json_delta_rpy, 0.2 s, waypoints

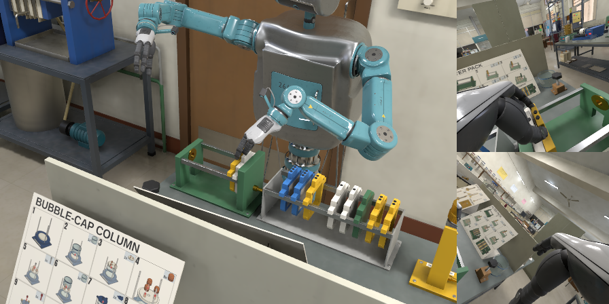R 560 -325 352, 42 23 -88, 77 42 48, 96, tips 15 -12 123, 21 106 124, 4 106 125. L 545 29 170, 8 -43 -90, -100 -4 -7, 25, tips 15 -19 124, 15 -72 125, 6 -45 63. Base. Camera 1632 666 961, -72 -45 -53, -55 84 2

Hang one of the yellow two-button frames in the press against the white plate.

{"right": {"position": {"x": 0.0, "y": -0.2, "z": -0.4}, "index": {"index_x": 0.0, "index_y": -0.1, "index_z": 0.0}, "middle": {"middle_x": 0.0, "middle_y": -0.1, "middle_z": 0.0}}, "left": {"position": {"x": -0.4, "y": 0.5, "z": -4.6}, "rotation": {"roll": 0.1, "pitch": 0.1, "yaw": 0.1}, "grip": 0.10, "thumb": {"thumb_x": 1.1, "thumb_y": -12.3, "thumb_z": -2.0}, "index": {"index_x": 1.1, "index_y": 11.0, "index_z": -1.7}, "middle": {"middle_x": 0.0, "middle_y": 0.0, "middle_z": 0.3}}}
